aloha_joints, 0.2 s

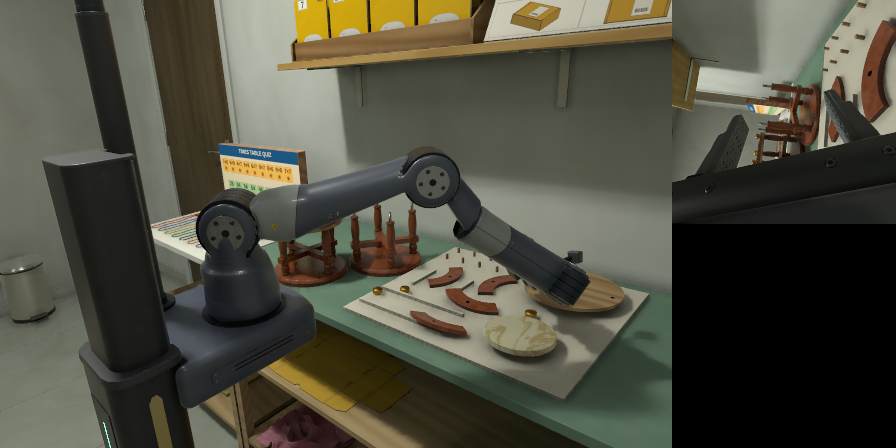R joints 46 84 42 81 96 -63, 620 -257 159, 58 81 -6, 33 -30 -90, 80. Torso joints 574. Base. Camera -372 -746 583, 65 70 -31, 72 -69 -7
[0.794, 1.473, 0.726, 1.418, 1.679, -1.101, 0.73, 0.574, 0.000, 0.000, 0.000]

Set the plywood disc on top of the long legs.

[0.872, 1.530, 0.667, 1.482, 1.555, -0.898, 0.73, 0.574, 0.000, 0.000, 0.000]
